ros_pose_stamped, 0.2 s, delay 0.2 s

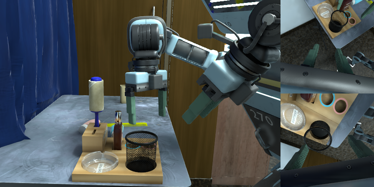R 512 -34 154, -4 9 -99, -91 -42 0, 99. L 479 174 225, 30 -51 -80, -86 -51 0, 42. Base. Camera 712 589 373, -26 -94 -24, -96 27 3
right_pose: {position: {x: 0.5124, y: -0.0338, z: 0.1535}, orientation: {x: -0.843, y: 0.536, z: 0.041, w: 0.029}}
right_gripper: {position: 0.0994}
left_pose: {position: {x: 0.4795, y: 0.1735, z: 0.2245}, orientation: {x: 0.824, y: -0.471, z: 0.272, w: 0.156}}
left_gripper: {position: 0.0416}
base: {forward: 0.0000, left: 0.0000, turn_left: 0.000}

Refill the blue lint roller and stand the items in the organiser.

right_pose: {position: {x: 0.4765, y: -0.1048, z: 0.1369}, orientation: {x: -0.774, y: 0.613, z: 0.123, w: 0.100}}
left_pose: {position: {x: 0.4795, y: 0.1728, z: 0.2241}, orientation: {x: 0.824, y: -0.472, z: 0.272, w: 0.155}}
